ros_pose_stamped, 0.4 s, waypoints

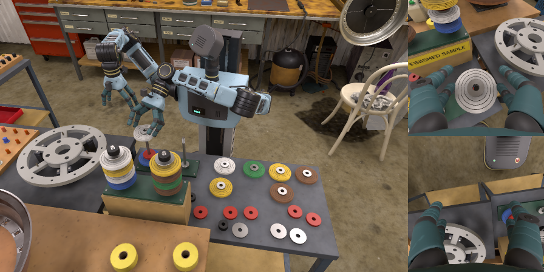R 329 -316 984, 0 0 -100, 0 100 0, 112, tips 19 -66 131, 19 66 131, -19 66 131, -19 -66 131. L 450 -153 989, 74 -20 -64, -27 -96 0, 78, tips 19 47 131, 19 -47 131, -19 -47 131, -19 47 130. Base. Camera 1088 273 1610, -71 -21 -67, -29 96 1
right_pose: {position: {x: 0.3290, y: -0.3157, z: 0.9845}, orientation: {x: 0.000, y: -1.000, z: -0.001, w: 0.001}}
right_gripper: {position: 0.1117}
right_thumb: {thumb_x: 0.0186, thumb_y: -0.0658, thumb_z: 0.1312}
right_index: {index_x: 0.0186, index_y: 0.0657, index_z: 0.1312}
right_middle: {middle_x: -0.0186, middle_y: 0.0657, middle_z: 0.1312}
right_ring: {ring_x: -0.0186, ring_y: -0.0657, ring_z: 0.1312}
left_pose: {position: {x: 0.4497, y: -0.1531, z: 0.9891}, orientation: {x: 0.897, y: -0.124, z: 0.420, w: 0.055}}
left_gripper: {position: 0.0776}
left_thumb: {thumb_x: 0.0186, thumb_y: 0.0469, thumb_z: 0.1309}
left_index: {index_x: 0.0186, index_y: -0.0469, index_z: 0.1311}
left_middle: {middle_x: -0.0186, middle_y: -0.0472, middle_z: 0.1310}
left_ring: {ring_x: -0.0186, ring_y: 0.0471, ring_z: 0.1303}
base: {forward: 0.0000, left: 0.0000, turn_left: 0.000}

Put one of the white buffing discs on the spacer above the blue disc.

right_pose: {position: {x: 0.3290, y: -0.3156, z: 0.9845}, orientation: {x: 0.000, y: -1.000, z: 0.000, w: 0.001}}
left_pose: {position: {x: 0.4500, y: -0.1526, z: 0.9717}, orientation: {x: 0.897, y: -0.124, z: 0.420, w: 0.055}}
left_gripper: {position: 0.0778}
left_thumb: {thumb_x: 0.0186, thumb_y: 0.0468, thumb_z: 0.1307}
left_index: {index_x: 0.0186, index_y: -0.0472, index_z: 0.1310}
left_middle: {middle_x: -0.0186, middle_y: -0.0442, middle_z: 0.1313}
left_ring: {ring_x: -0.0186, ring_y: 0.0443, ring_z: 0.1313}
base: {forward: 0.0000, left: -0.0001, turn_left: 0.000}
